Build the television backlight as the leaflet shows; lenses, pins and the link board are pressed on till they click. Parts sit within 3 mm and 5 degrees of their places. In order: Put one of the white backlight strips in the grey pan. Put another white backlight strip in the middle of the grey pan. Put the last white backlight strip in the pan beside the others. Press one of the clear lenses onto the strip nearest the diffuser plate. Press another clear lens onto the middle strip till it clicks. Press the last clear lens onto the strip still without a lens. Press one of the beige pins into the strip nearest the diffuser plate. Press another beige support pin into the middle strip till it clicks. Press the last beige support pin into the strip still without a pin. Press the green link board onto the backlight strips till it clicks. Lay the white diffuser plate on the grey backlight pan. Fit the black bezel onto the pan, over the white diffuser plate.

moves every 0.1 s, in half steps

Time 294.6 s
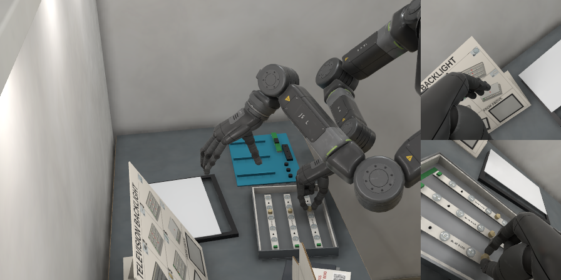C527 R551749635494600500400494499000t515537624i516558625m507545563r490543556l478542551e580694715 L502693596500600500600500509096t515512623i521394624m504394625r487393622l472396602e573679545

R506504500t501514495
hold
R506504500
hold
hold
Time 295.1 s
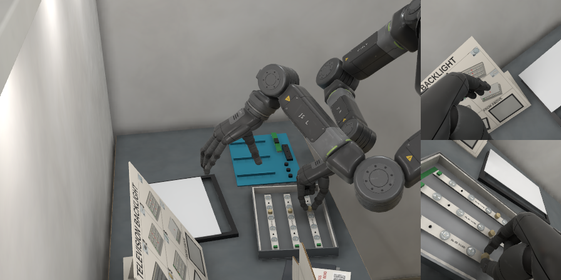C527 R552749635494600500400494499000t515537624i517558625m507545563r490543556l478542551e580694715 L502693596500600500600500509096t515512623i521394624m504394625r487393622l472396602e573679545

R506504500502498502500t502520492i503477490
R506506498502498506500t503523490i504474487
R508506499499500510500t503524490i504473487
R508506499499500510500
R506506500i504474488
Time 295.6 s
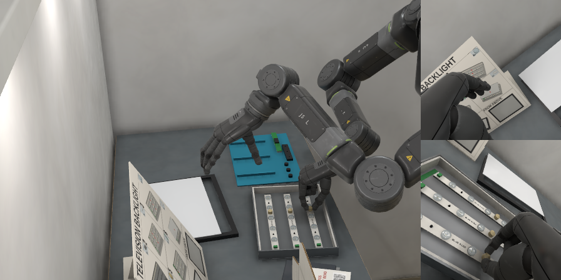C527 R552749635488599500401488499000t514537624i516557625m507545563r490543556l478542551e581695715 L502693596500600500600500509096t515512623i521394624m504394625r487393622l472396602e573679545

hold
R504506500500500500500
hold
hold
R504508500t506531485i505468483
Rt507532484i506467481
